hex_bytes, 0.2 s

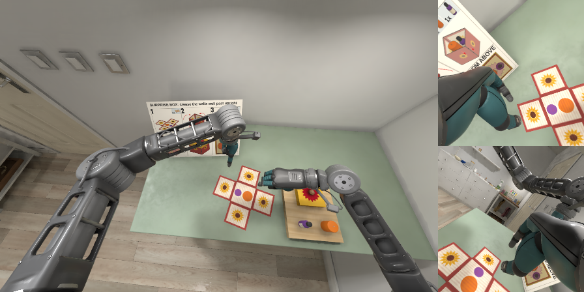R 175 550 124, -40 92 6, -91 -40 12, 18, tips 15 24 124, 15 70 125, 6 43 74, -10 40 66. L 44 554 228, -7 82 -57, -11 -58 -81, 18, tips 15 -24 125, 15 -70 125, 6 -43 74, -10 -41 67. Base. Head 0 62. Camera 735, 0 88 47, 100 0 0

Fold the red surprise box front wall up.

800800800800800800D12800800800800800800800800800800800800800800800800800800CF38008008008008008008008008008008008008047D0734800800
